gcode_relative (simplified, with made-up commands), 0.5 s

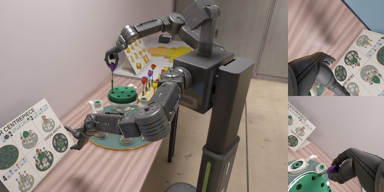R 506 150 352, 0 0 -100, 92 38 0, 19, tips 13 21 105, 20 51 106, 5 55 105, -9 35 50, -18 34 45. L 359 543 166, 96 17 -22, 21 3 98, 81, tips 13 12 103, 17 -91 104, 4 -92 105, -11 -92 102, -23 -90 84. Base. Camera -456 1015 864, 57 -67 -48, -75 -66 3

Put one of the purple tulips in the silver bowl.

T1 G91 G1 X2.3 Y1.8 Z-8.8 A-0.9 B0.7 C0.0 S4.1
